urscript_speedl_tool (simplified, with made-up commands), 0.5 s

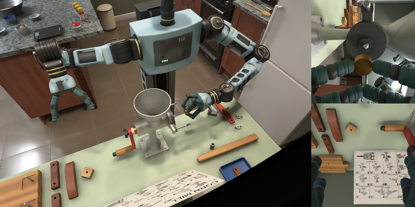R -329 540 444, 18 87 -46, 93 0 37, 112, tips 19 -66 131, 19 66 131, -19 66 131, -19 -66 131. L 80 665 535, -94 7 -35, -7 -100 -2, 18, tips 19 17 108, 19 -17 109, -19 -6 108, -19 6 108. Base. Camera 832, -4 76 65, 100 5 0

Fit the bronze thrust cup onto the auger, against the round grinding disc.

right: speedl(in_tool([0.000, -0.002, 0.001, 0.00, 0.00, 0.00]), a=5)
right: rq_move(0)
right: set_thumb([0.000, 0.000, 0.000])
right: set_index([0.000, 0.000, 0.000])
right: set_middle([0.000, 0.000, 0.000])
right: set_ring([0.000, 0.000, 0.000])
left: speedl(in_tool([-0.001, 0.000, 0.050, 0.00, 0.00, 0.00]), a=5)
left: rq_move(248)
left: set_thumb([0.000, 0.000, 0.000])
left: set_index([0.000, 0.000, 0.000])
left: set_middle([0.000, 0.000, 0.000])
left: set_ring([0.000, 0.000, 0.000])
set_base([0.000, 0.000, 0.000])
